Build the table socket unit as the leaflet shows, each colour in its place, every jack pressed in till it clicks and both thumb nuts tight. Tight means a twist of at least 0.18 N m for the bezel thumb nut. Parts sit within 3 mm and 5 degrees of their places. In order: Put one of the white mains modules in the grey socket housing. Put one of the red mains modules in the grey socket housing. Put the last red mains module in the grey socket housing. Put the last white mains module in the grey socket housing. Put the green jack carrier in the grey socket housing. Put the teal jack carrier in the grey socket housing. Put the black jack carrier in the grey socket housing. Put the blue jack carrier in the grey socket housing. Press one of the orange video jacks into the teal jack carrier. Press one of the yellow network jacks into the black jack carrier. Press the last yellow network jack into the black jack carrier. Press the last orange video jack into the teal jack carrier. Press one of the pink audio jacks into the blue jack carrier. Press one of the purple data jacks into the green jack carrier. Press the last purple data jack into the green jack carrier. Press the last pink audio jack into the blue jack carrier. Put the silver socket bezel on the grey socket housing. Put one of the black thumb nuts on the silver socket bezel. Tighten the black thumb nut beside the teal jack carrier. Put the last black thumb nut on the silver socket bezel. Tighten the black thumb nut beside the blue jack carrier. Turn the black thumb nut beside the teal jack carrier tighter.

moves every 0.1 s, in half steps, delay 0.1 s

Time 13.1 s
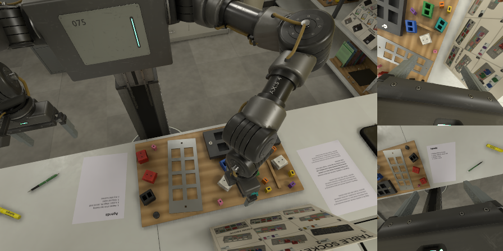C557 R400629325500600500402500480110e341543316 L531674304504600501520500402110e559578348

L491576545503576503500e523550514
L489570545501570504500e517546513
L490560541501564504500e514540512
L492554540501558502500e513536513
L491544537499550503500e513530513
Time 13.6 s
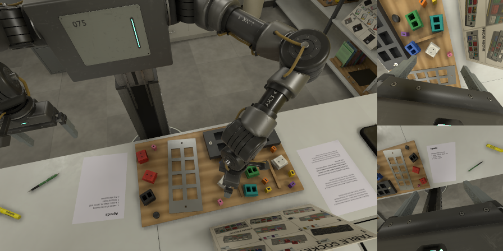C557 R400630325500600500402500480110e341543316 L529692316502600501458501409110e563590352

L491534532499540504500e513524515
L493526525501532502500e510520511
L495518516501522502500
L495512512501512502500
L499504504500504500500
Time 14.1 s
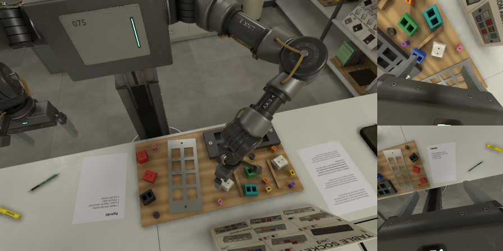C557 R400630325500600500402500480110e341543316 L527699322500600500436500423110e565595354

hold
hold
L503514501500500500460
L503534501500502500460
L505564503500502500460
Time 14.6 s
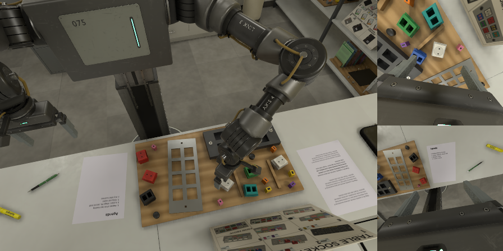C557 R400629325500600500402500480110e341543316 L527702322500600500435500424106e565597354

L508582504498500501460
L508572504498500501463
L505548503
L503522501
hold
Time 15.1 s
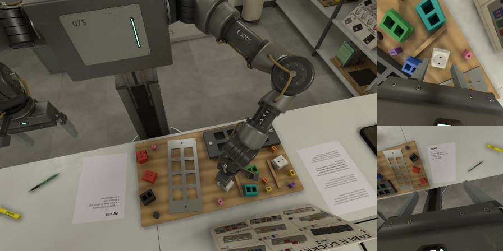C557 R400629325500600500402500480110e341543316 L529717323500600500435500424054e563607354

L500500500
L500500500
hold
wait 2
L500510500
L500522500
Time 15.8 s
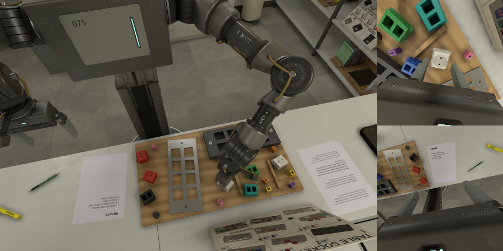C557 R400630325500600500402500480110e341543316 L529717323500600499435500424054e563607354

L500528500502500499500
L500526500
L500518500
L500512500
hold
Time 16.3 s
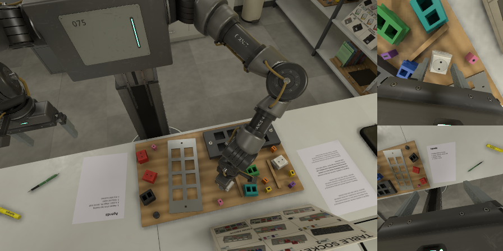C557 R400630325500600500402500480110e341543316 L529723322500600500435500424054e561612353

hold
L500500500500500500477
hold
hold
hold
hold
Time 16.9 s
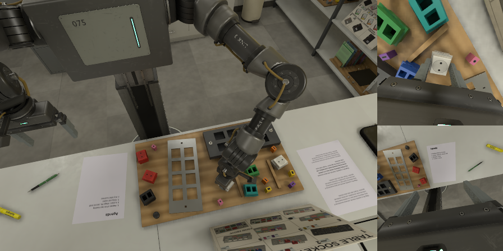C557 R400630325500600500402500480110e341543316 L529724322500600500435501424039e561612353

hold
hold
L500498500500500500490
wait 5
L500488500e501488497
L500472500e509478501
L498446501e516462503
L499430504e521450506
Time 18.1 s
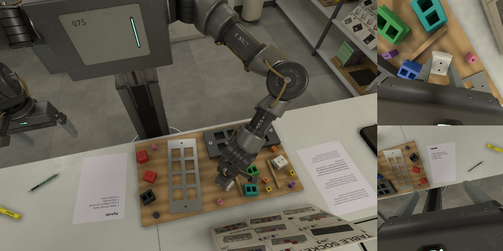C557 R400629324500600500402500480110e341543316 L529721322500600500435500424039e561610353

L499432517500492500500e522452510
L499448536500484500500
L498472566500470500500
L498490591500458500500
L496500613501450502500
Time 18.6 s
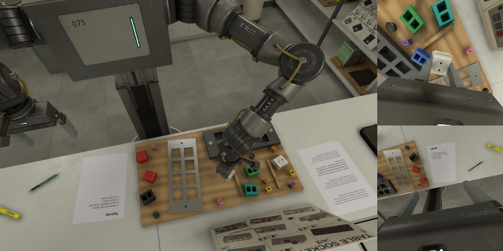C557 R399630324500600500402500480110e341543316 L528707333500600500448500415039e571601361

L496500619501446502500
L496500625502444499500e534514554
L495500621502444499500e529512550
L494500618502446499500e527518550
L494504605500452500500e522524550
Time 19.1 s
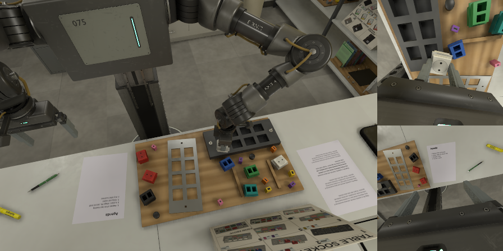C557 R400629325500600500402500480110e341543316 L528707361500600500490500400039e578604373

L497518581500464500500e515526539
L499530555501476502500
L498534528503488501500
L499528509500496500500
L500514500
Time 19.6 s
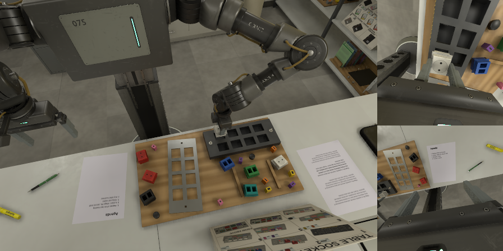C557 R400629325500600500402500480110e341543316 L527712380500600500519500402039e582611383

L500504500500500500500
L500500500
hold
hold
L497506499
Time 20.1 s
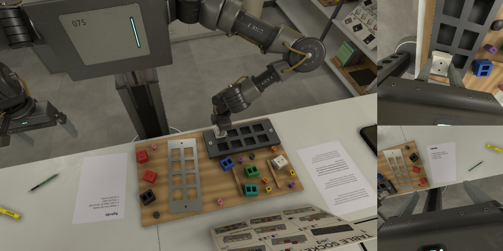C557 R400629325500600500402500480110e341543316 L527714380500600500520500402039e582613383

L497514499
L497518499
L499518498
L500522500
L498526501
